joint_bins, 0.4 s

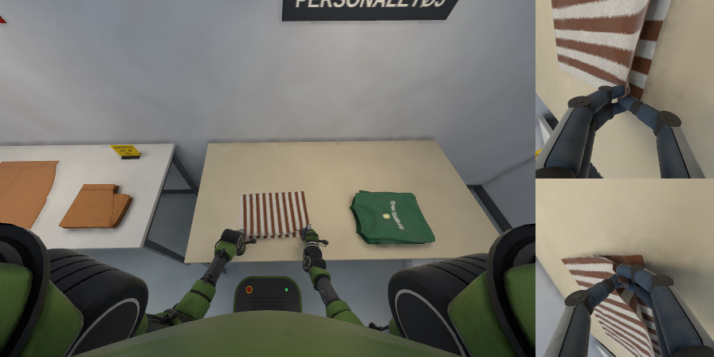R joints -11 -21 71 -146 -28 -22, 404 -206 826, 58 0 -82, -81 14 -57, 0, tips 0 -7 143, 12 -2 144, -12 3 146. L joints -18 -16 85 6 -70 23, 379 138 825, 59 0 -81, -80 -14 -58, 0, tips 0 1 141, 12 -6 145, -12 -2 143. Torso joints 837. Base. Head 0 57. Camera 101 0 1829, 54 0 -84, 0 -100 0

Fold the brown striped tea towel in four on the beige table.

131 127 129 120 130 135 0 128 125 131 128 131 130 128 131 130 131 129 128 128 127 125 0 128 131 130 128 126 130 128 126 130 128 128 128 128 128 128
